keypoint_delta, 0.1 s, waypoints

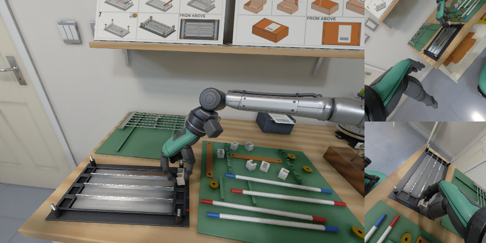R 4 332 287, 16 98 -15, -99 16 2, 16, tips 14 31 124, 24 63 125, 6 62 125, -10 43 56, -22 41 51. L -403 187 47, -1 100 0, -42 -1 -91, 96, tips 15 12 123, 21 -106 124, 4 -106 125, -13 -107 122, -28 -104 102. Base. Head -6 14. Camera 1197, 1 49 87, 100 -3 0

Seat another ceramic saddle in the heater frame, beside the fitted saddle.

R505506505476503490504497490t501508498i499496499m500496499r500500500l501500501 L500500499499501502499500502 B500501500 E501499
